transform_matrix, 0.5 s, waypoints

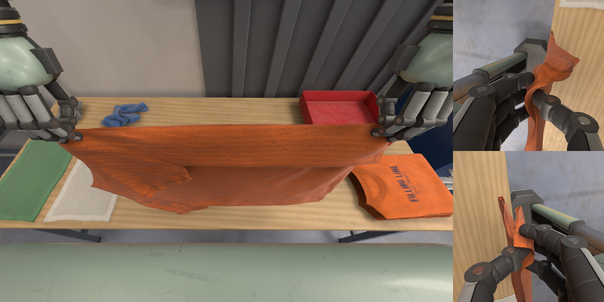R 330 -291 1326, -33 0 -94, -94 -1 33, 1, tips 0 -7 145, 23 -1 144, 0 12 148, -23 -1 144. L 326 291 1323, -34 -1 -94, 94 -1 -34, 2, tips 0 13 145, 23 -2 146, 0 -7 148, -23 0 147. Base. Head 0 57. Camera 121 0 1580, 54 0 -84, 0 -100 0
right matrix: 0.008 -0.944 -0.329 0.330 -1.000 -0.010 0.003 -0.291 -0.006 0.329 -0.944 1.326; gripper: 0.001; thumb: 0.000 -0.007 0.145; index: 0.023 -0.001 0.144; middle: 0.000 0.012 0.148; ring: -0.023 -0.001 0.144
left matrix: 0.003 0.942 -0.336 0.326 1.000 -0.005 -0.007 0.291 -0.008 -0.336 -0.942 1.323; gripper: 0.002; thumb: 0.000 0.013 0.145; index: 0.023 -0.002 0.146; middle: 0.000 -0.007 0.148; ring: -0.023 0.000 0.147
base: 0.000 0.000 0.000
head: 0.000 1.000

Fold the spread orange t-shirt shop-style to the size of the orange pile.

right matrix: 0.007 -0.943 -0.332 0.332 -1.000 -0.009 0.002 -0.291 -0.005 0.332 -0.943 1.326; gripper: 0.000; thumb: 0.000 0.007 0.137; index: 0.023 -0.002 0.144; middle: 0.000 -0.001 0.144; ring: -0.023 -0.003 0.143
left matrix: 0.002 0.941 -0.339 0.327 1.000 -0.005 -0.007 0.291 -0.008 -0.339 -0.941 1.323; gripper: 0.000; thumb: 0.000 -0.003 0.137; index: 0.023 0.003 0.144; middle: 0.000 0.004 0.143; ring: -0.023 0.007 0.143
